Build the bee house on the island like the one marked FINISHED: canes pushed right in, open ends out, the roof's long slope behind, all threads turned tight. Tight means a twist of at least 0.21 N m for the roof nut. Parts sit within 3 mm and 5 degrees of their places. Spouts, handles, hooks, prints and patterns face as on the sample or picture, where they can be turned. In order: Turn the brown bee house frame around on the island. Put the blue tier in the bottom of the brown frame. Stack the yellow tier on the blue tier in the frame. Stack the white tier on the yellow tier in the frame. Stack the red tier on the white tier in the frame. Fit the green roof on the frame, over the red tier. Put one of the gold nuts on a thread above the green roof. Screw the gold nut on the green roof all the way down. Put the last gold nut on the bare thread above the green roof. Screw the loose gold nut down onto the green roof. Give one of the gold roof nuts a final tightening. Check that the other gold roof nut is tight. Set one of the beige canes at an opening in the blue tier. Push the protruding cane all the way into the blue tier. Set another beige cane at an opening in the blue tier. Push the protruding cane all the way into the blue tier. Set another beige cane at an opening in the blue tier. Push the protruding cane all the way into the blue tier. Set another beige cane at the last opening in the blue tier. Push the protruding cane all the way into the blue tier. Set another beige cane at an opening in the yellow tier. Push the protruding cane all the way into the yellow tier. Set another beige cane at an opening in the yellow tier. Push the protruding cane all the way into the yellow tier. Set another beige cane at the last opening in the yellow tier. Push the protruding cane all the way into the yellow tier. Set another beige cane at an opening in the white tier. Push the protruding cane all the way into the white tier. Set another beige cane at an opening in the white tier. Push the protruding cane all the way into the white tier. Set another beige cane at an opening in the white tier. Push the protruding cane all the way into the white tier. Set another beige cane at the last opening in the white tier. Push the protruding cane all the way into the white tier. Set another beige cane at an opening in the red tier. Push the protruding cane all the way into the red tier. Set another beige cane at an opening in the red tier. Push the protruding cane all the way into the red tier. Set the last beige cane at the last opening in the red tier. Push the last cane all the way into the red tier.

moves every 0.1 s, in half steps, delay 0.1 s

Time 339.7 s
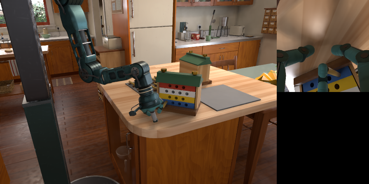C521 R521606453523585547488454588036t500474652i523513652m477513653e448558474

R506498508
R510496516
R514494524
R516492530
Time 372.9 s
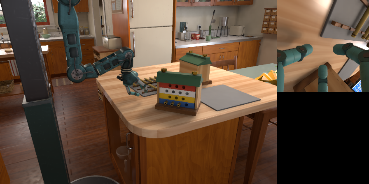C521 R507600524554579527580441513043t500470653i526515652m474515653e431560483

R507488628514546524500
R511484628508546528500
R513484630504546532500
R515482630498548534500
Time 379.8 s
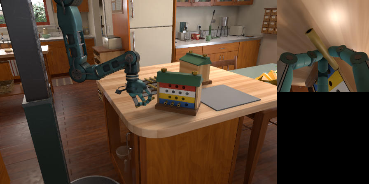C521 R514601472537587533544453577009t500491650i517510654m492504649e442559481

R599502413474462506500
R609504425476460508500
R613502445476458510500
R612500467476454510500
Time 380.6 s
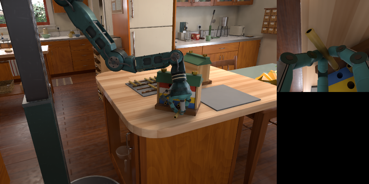C521 R554602454509598520493481598009t500491650i517510654m492504649e483542474

R510498512
hold
R500500500500500500500
hold
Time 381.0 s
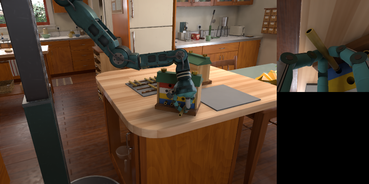C521 R556601456509598519491482598009t500491650i517510654m492504649e484541474

hold
R504500508
R510502520502498500500
R512502524
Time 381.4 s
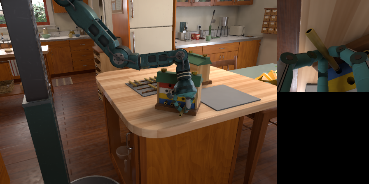C521 R557602457509598519491482598009t500491650i517510654m492504649e485541475

R510500522
R508500514
R504500508
hold
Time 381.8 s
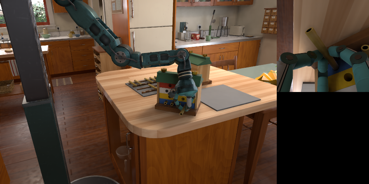C521 R558602461508598519490481598009t500491650i517510654m493504649e486540476

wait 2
Rt500503498i482490490m505497497
Rt500494501i492496495m496502501
Rt500485503i503501498m487507503
Rt500484503i505503499m485509504
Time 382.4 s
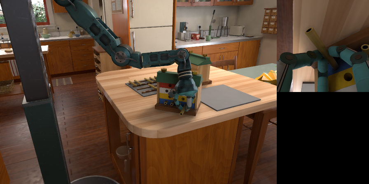C521 R558602461508598519490481598011t500488650i518510654m492505649e486540476

Rt500486502i506503499m485509503
Rt500494501m486508503
Rt500499500i502501500m488507502
Rm490506502
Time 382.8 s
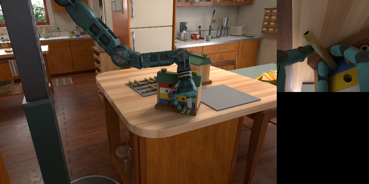C521 R558602461509598520491481598035t500473653i523513652m479512652e486540476

R504496504m491505501
R502498500
R490502478508500494500m495503500
R473510448522502488500m498501500
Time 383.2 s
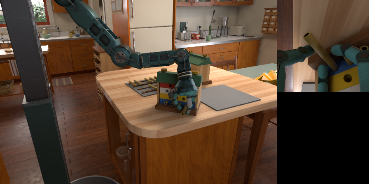C521 R558602460509597521490480598040t500474652i523513653m472516653e484541474

R459516424530502484500m504498499
R455518414534502484500m506496499
R457516428528502486500m506496499
R463512452520502490500
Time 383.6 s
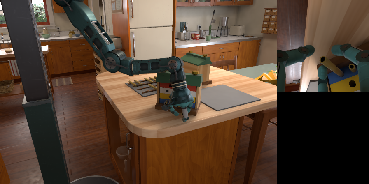C521 R550605445520589542489460591039t500474652i523513653m474515653e475545463

R470506482510500494500
R476502506
R484500512
hold
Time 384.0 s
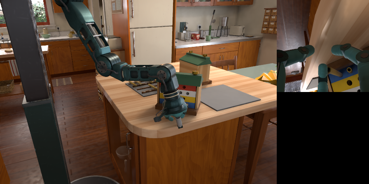C521 R544606442524585547487454588036t500474652i523513653m477513652e470548462

hold
hold
hold
hold
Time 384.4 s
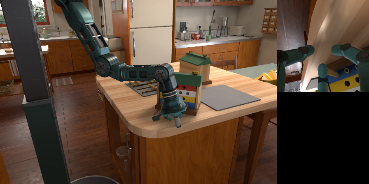C521 R543606442523585547487454588036t500474652i523513653m477513652e470548462

hold
R500500502
hold
hold
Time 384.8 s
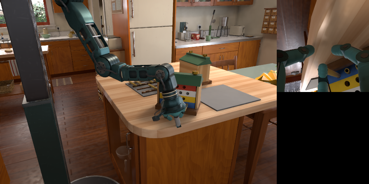C521 R543606442523585547487455588036t500474652i523513653m477513652e470548462

R508498502500498500500
R514496504500496500500
R514496508
R510498514
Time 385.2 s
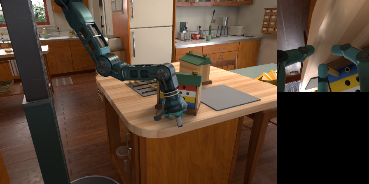C521 R545606443523585548486454588036t500474652i523513653m477513652e472547462

R512496522
R516494530
R522494546m496502502
R529498560m494504503
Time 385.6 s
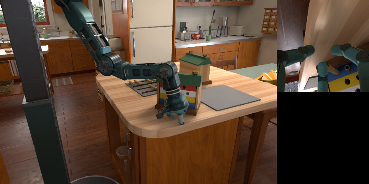C521 R548605447523585548486454588032t500474652i523513653m483510650e473547464

R531502570m492505504
R531502568m489506504
R523500554m488507505
R516500536m487507505
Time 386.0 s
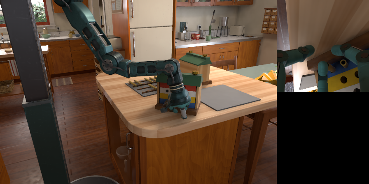C521 R554605459523585547486455588032t500474652i523513653m483510650e476546469

Rm487507504
R502500504m488507504
R498500486m488507503
R494498470
